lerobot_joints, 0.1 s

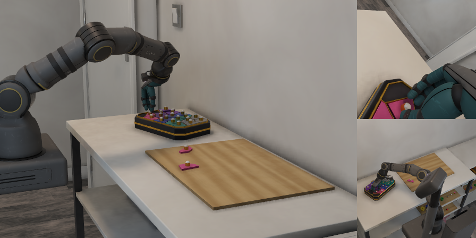R joints 19 53 52 74 -4 60 -79, 518 211 69, 1 0 -100, -13 99 0, 18, tips 13 24 105, 18 54 105, 3 55 106. Torso joints 466. Base. Camera -118 -1612 513, 36 90 -24, 93 -38 -1
{"j1.pos": 18.6, "j2.pos": 53.4, "j3.pos": 52.4, "j4.pos": 73.5, "j5.pos": -3.8, "j6.pos": 59.7, "j7.pos": -79.2, "grip.pos": 22, "thumb_x.pos": 12.5, "thumb_y.pos": 23.9, "thumb_z.pos": 104.9, "index_x.pos": 18.1, "index_y.pos": 53.7, "index_z.pos": 105.4, "middle_x.pos": 3.2, "middle_y.pos": 55.0, "middle_z.pos": 105.8, "t1.pos": 465.8, "forward.pos": 0.0, "left.pos": 0.0, "turn_left.pos": 0.0}

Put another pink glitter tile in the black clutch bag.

{"j1.pos": 23.4, "j2.pos": 50.6, "j3.pos": 53.7, "j4.pos": 75.6, "j5.pos": -2.0, "j6.pos": 61.5, "j7.pos": -80.0, "grip.pos": 22, "thumb_x.pos": 12.6, "thumb_y.pos": 23.5, "thumb_z.pos": 104.9, "index_x.pos": 18.1, "index_y.pos": 53.7, "index_z.pos": 105.4, "middle_x.pos": 3.2, "middle_y.pos": 55.0, "middle_z.pos": 105.8, "t1.pos": 465.8, "forward.pos": 0.0, "left.pos": 0.1, "turn_left.pos": 0.0}
